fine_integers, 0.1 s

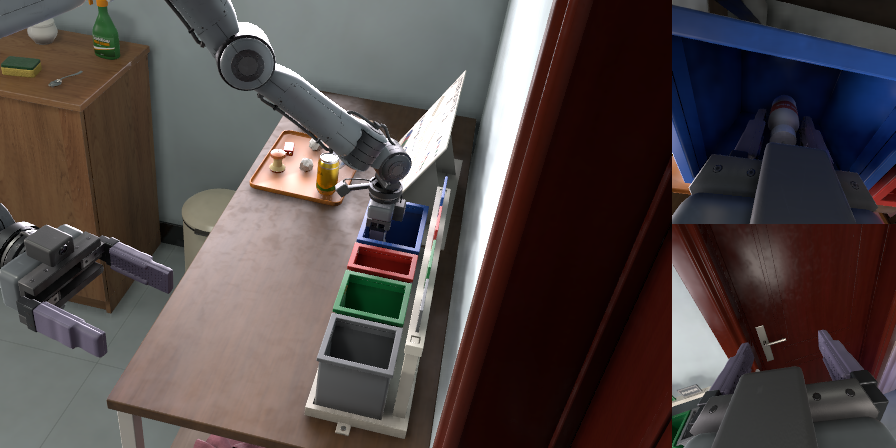R 438 -246 1287, 100 0 -4, 0 -100 0, 94. L 435 521 855, 0 0 -100, 23 -97 0, 50. Base. Camera 815 -651 1797, -30 75 -59, 90 44 9
43806,-24602,128654,-22600,18,-21766,9400,43521,52101,85543,-31180,-3578,26,4981,0,0,0

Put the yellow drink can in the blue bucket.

43796,-24607,128645,-22603,16,-21765,9400,43449,52107,87620,-31184,-3575,27,4981,-5,8,0
